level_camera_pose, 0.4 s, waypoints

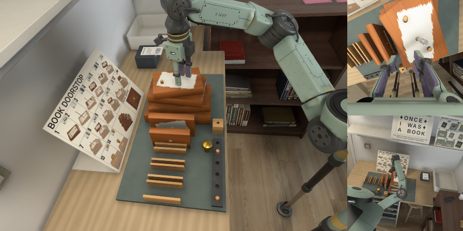R -19 478 588, 0 100 0, 47 0 88, 42. Base. Camera 1570, -8 76 65, 100 10 0
R495620397500600500547500588042 B500500500

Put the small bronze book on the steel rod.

R474627380499600500525500597042
